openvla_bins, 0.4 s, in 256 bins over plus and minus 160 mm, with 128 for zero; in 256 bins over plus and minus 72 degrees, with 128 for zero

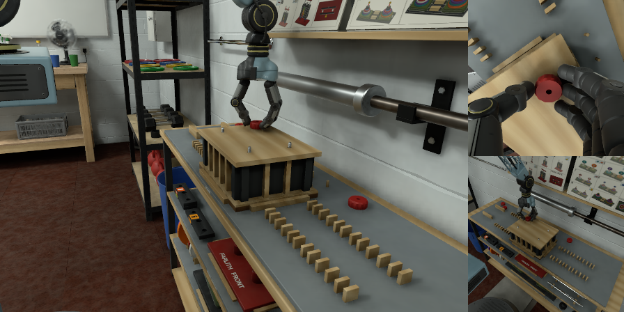R 65 -108 1002, -1 95 32, 97 9 -24, 38, tips 0 -28 176, 30 25 178, 0 33 179, -30 25 178. Camera 389, 1 -94 -33

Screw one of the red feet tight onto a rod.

130 127 130 127 202 155 38 128 128 128 128 128 128 128 128 128 128 128 128
